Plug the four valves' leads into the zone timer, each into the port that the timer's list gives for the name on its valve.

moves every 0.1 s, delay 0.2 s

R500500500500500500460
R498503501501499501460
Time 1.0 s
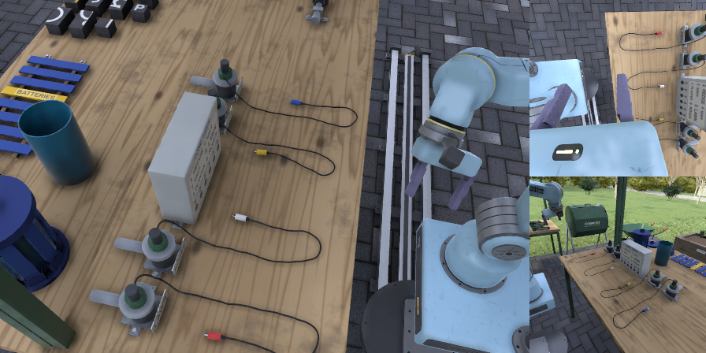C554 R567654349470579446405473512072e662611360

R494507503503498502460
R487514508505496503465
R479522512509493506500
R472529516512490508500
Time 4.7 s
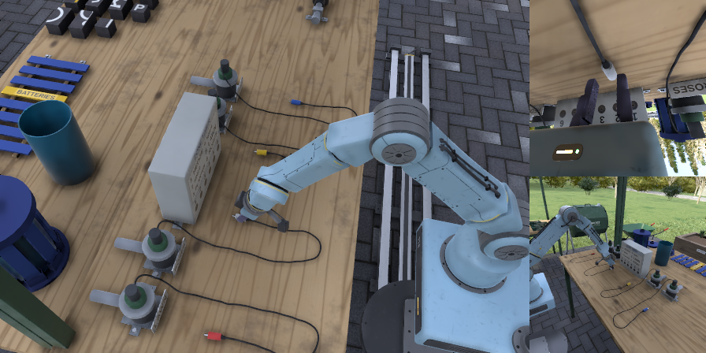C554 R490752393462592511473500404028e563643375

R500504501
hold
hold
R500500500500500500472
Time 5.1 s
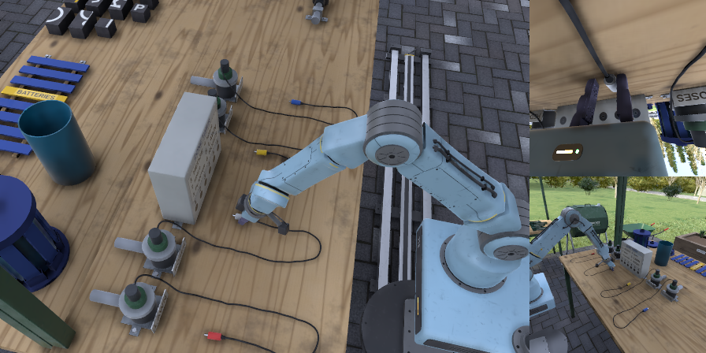C554 R491755394461592511474500404028e561646377

hold
hold
hold
hold
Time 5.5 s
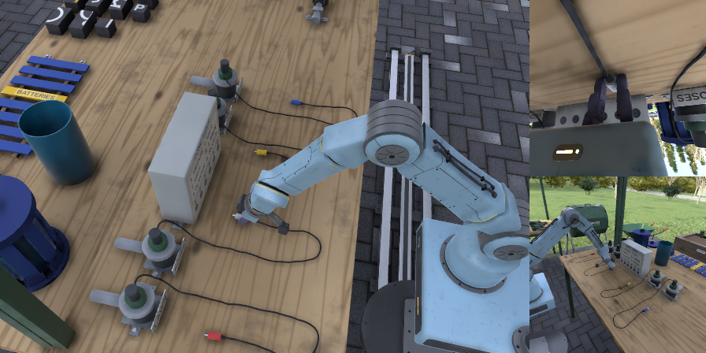C554 R491755394462592511474500404015e561646376

hold
R500499500
R500495500
R500488503
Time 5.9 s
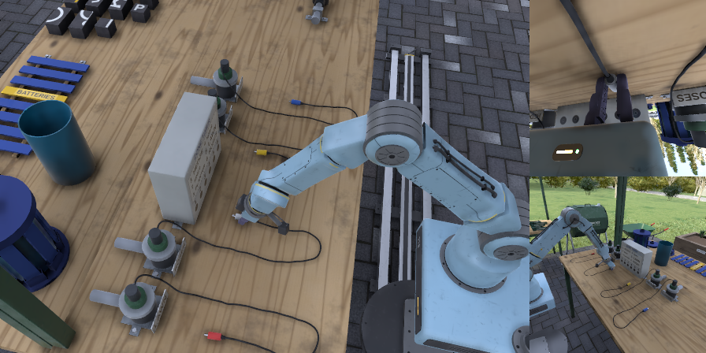C554 R491755394462592511474500404014e561646376

R500479510
R500475520500499500500
R501480533500498500500
R500488544500498500500
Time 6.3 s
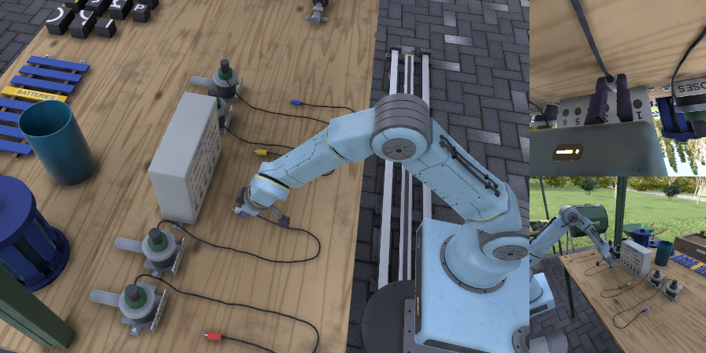C554 R491748397461592511474500404014e564643378

R500496548500498500500
R501500549
R501500549500498501500
R500500548
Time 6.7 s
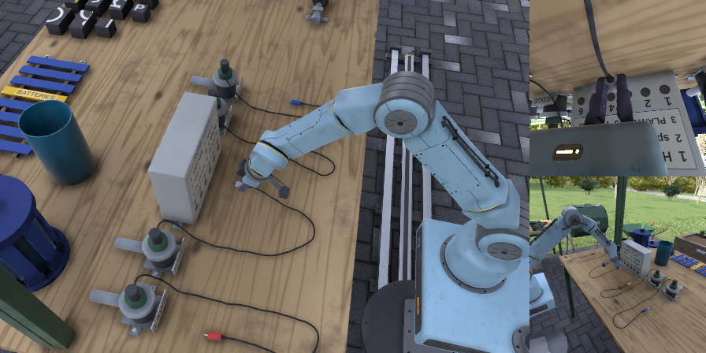C554 R491744416462592510477501403014e568642391

R497501546500498500500
R493502541500498500500
R487503533
R484503523
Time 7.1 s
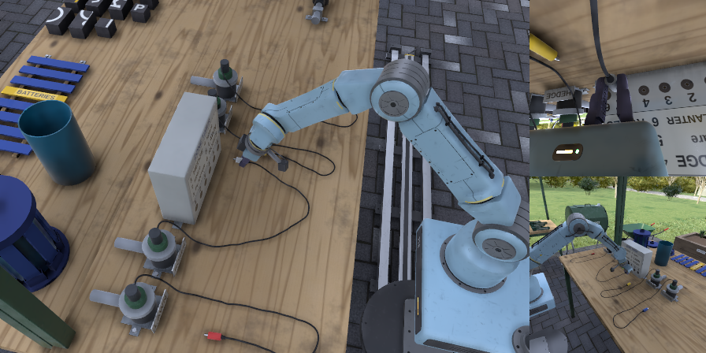C554 R490744437461592509480500402014e570648407

R484503513500500500500
R488502506
hold
R499500500
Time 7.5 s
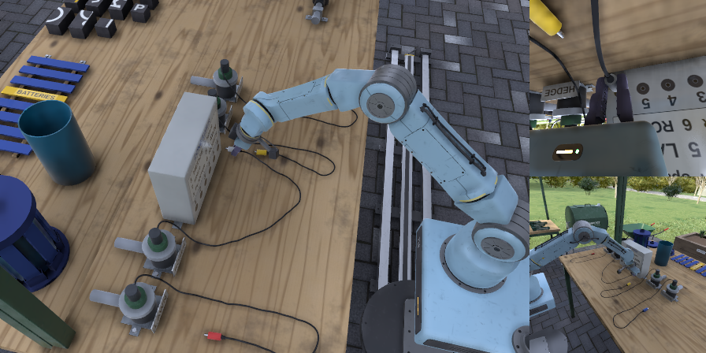C554 R483746445461592508480500402014e568657413

hold
hold
R496500500
R493500501
R490500501
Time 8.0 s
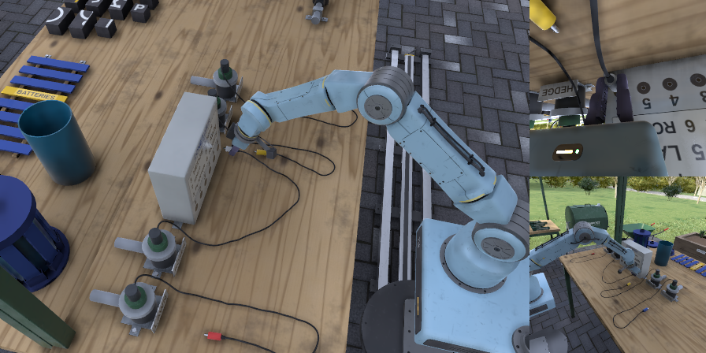C554 R482746445461592508480500402014e567658413

R489500502
R489501502
R489500503
R488500503
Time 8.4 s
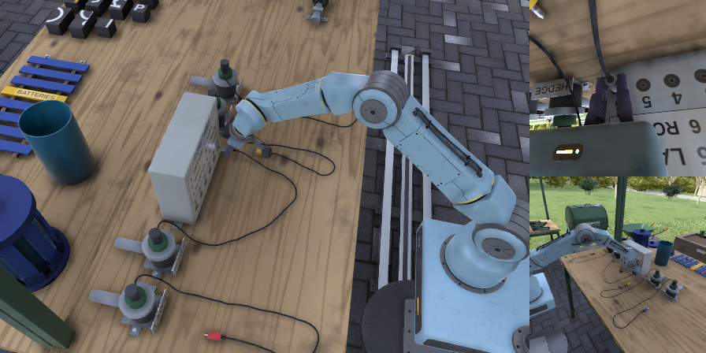C554 R478746446461592508480500402014e564661413

R487500503
hold
R491500503501499502500
R493500502
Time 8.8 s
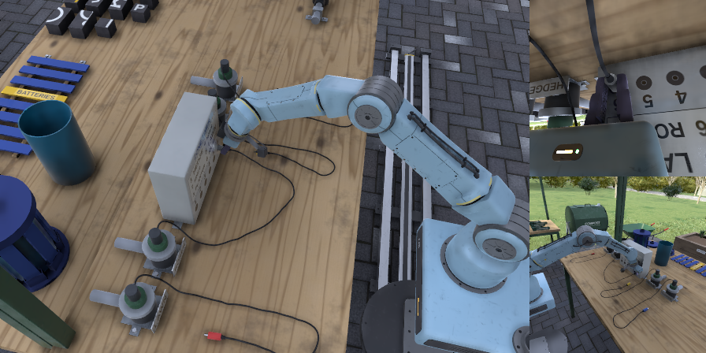C554 R476746446462592508479500402014e562664413

R495500502
R498500501501499501500
R500500500
hold
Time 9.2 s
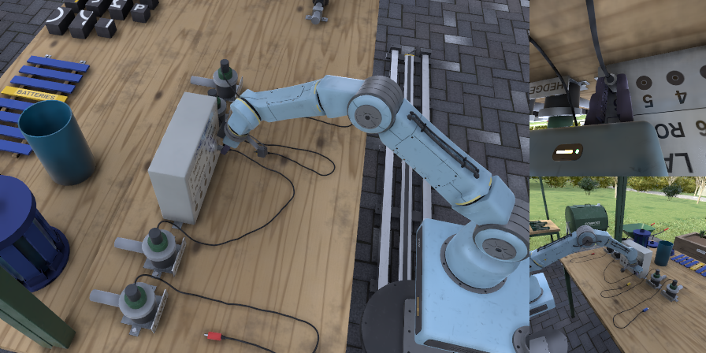C554 R476746446462592508480500402014e562664413

R501500500
hold
hold
R501500500500500500510
R501500500500500500509
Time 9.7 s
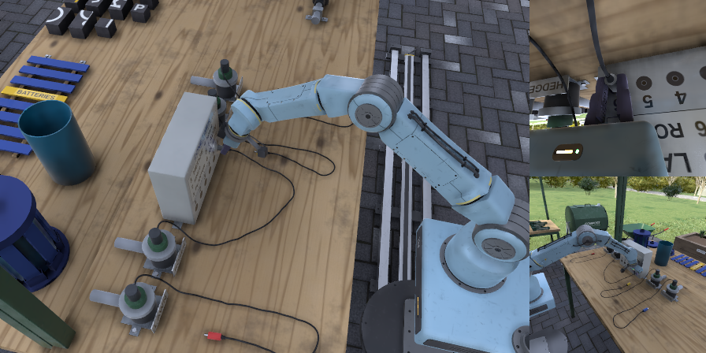C554 R476746446461592508480500402014e563663413

hold
hold
R500499500
R500499498
R501496498
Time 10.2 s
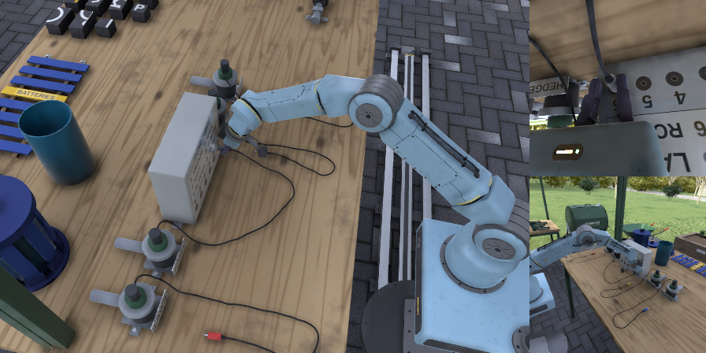C554 R476746446461592508480500402023e563663413

R503491498
R510485498500500500505
R520479499500499500500
R532484502500498500500
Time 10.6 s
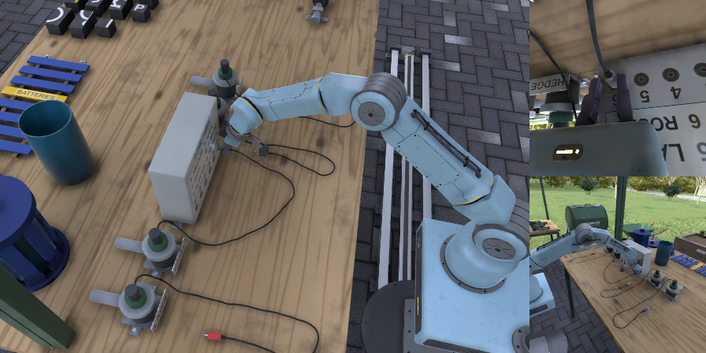C554 R478743446461592508480500402024e564661412

R541500506500496500500
R544512507500495500500
R540515507500496500500
R532513505500497500500
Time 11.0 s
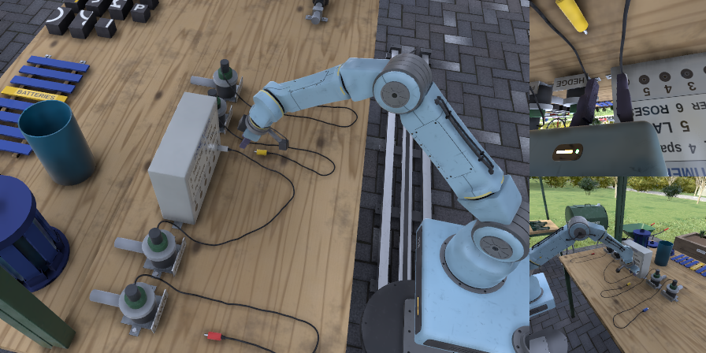C554 R493740447461592507484501401028e573650415

R521510504499497500500
R511505503
R504502501500500500500
hold
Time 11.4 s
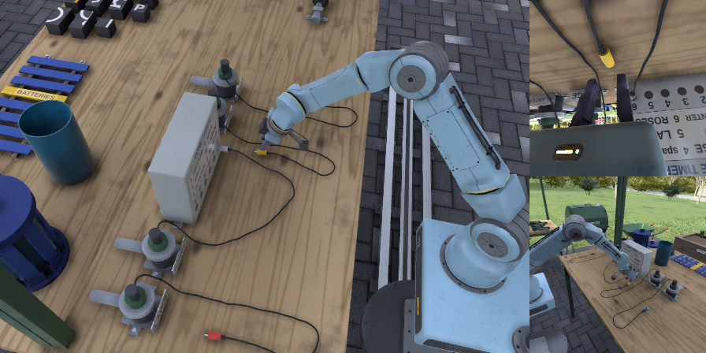C554 R505745450461592504489500401028e582647421

hold
hold
R499505501
R499511501500499500500
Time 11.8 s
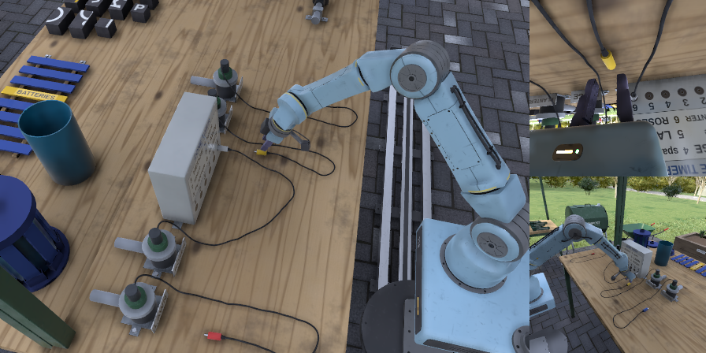C554 R505745450460592505489500401028e583647421

R499518502
R500521502500499500500
R500518502
R500512502
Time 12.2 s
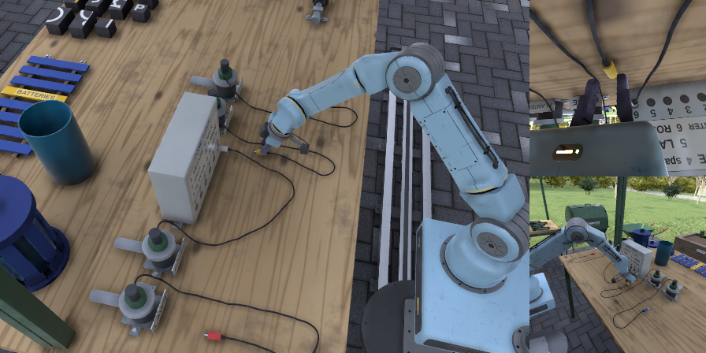C554 R505751450461592504490500400028e581650423

R500505502
hold
R500500500500500500472
hold
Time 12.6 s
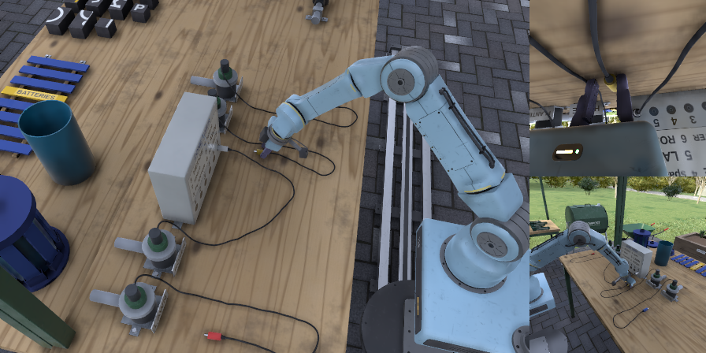C554 R505755451460592504491500400028e580653425

hold
hold
hold
hold
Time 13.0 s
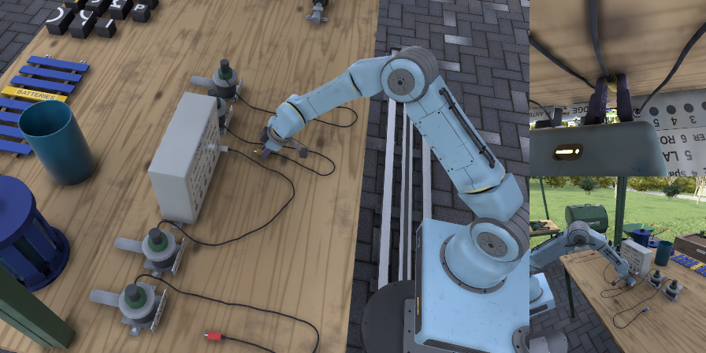C554 R505755451460592504491500400015e580653425

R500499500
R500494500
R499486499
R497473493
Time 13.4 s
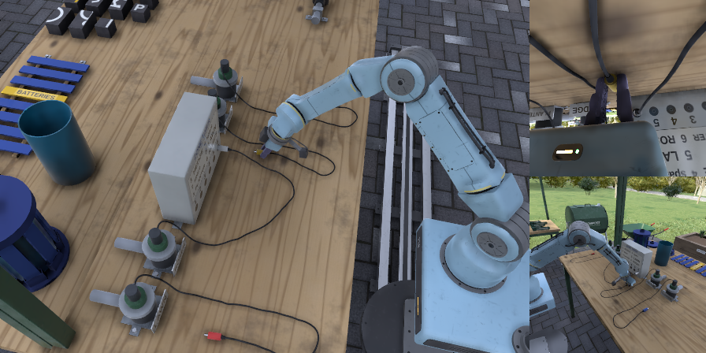C554 R505755451461592504491500400014e580653425

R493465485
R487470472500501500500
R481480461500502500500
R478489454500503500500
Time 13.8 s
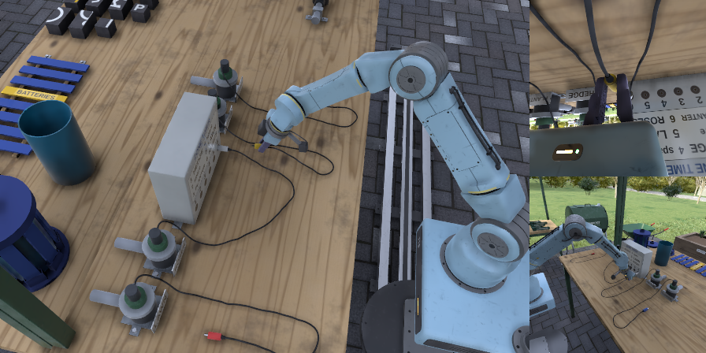C554 R503743446460592504490500400015e582647420

R477494452500503500500
R476497452500502500500
R477498451500502500500
R477498451500503500500
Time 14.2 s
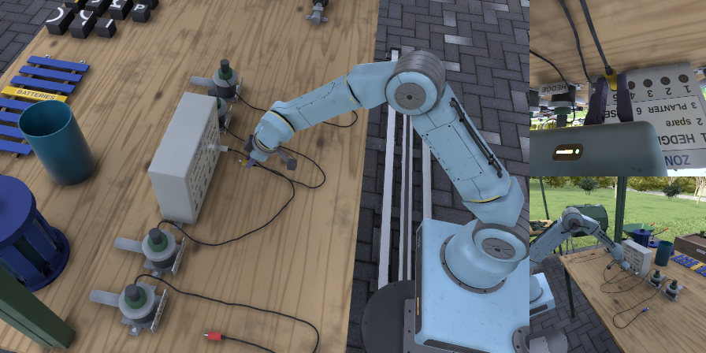C554 R493738426460592506486500401014e575642405

R477498453500503500500
R475502455500502500500
R475506461500502500500
R475512472500502500500
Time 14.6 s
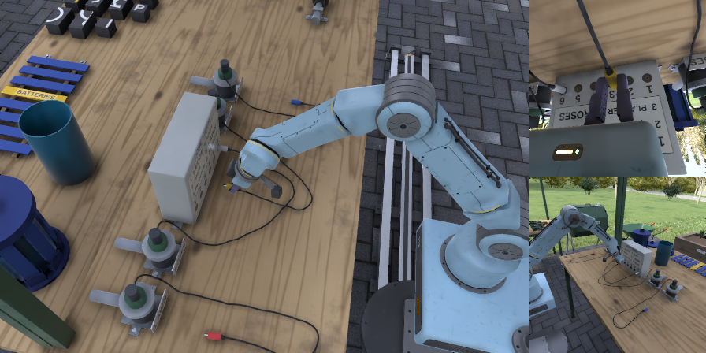C554 R483737405460592507482500402014e568642389

R478517484
R483517494
R489513500
R495506501
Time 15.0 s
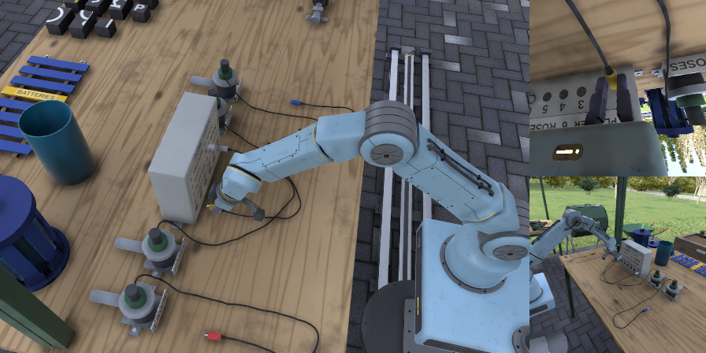C554 R473743394461592508480500402014e559648378

hold
hold
hold
R504503499
R507506498500500499500
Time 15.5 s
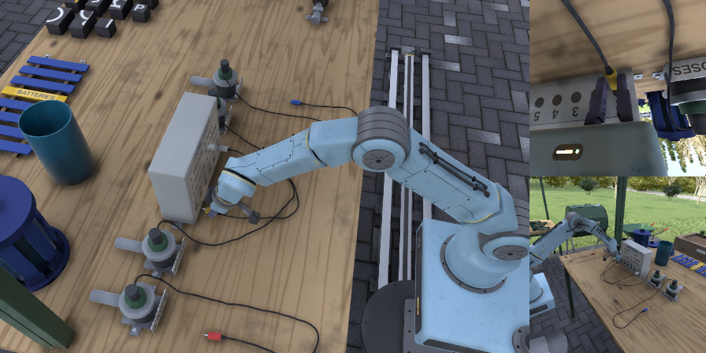C554 R471746394461592508480500402014e557652378

R505511498
R502516499
R501516500
R500510500
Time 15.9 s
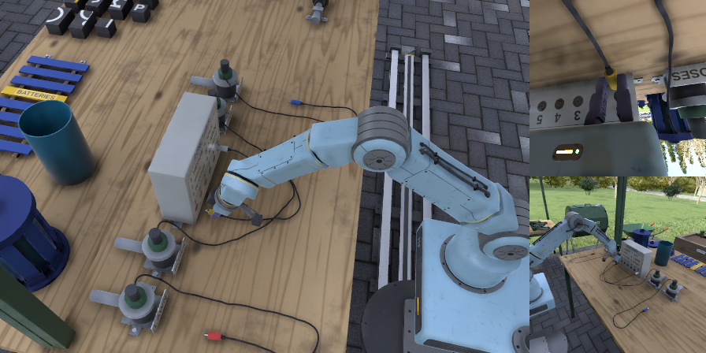C554 R473748393461592508480500402014e556652378

R500505500
R500502500500500500514
hold
hold
